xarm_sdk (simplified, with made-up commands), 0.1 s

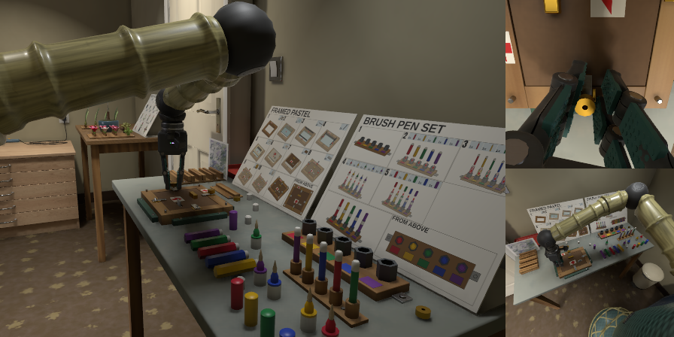R 662 119 852, 0 0 -100, -88 47 1, 19. Camera 161 -872 1124, 61 76 -21, 78 -62 2
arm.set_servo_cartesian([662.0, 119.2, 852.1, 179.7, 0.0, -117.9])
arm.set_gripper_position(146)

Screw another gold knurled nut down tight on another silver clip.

arm.set_servo_cartesian([662.2, 119.1, 851.0, 179.7, 0.0, -117.9])
arm.set_gripper_position(223)
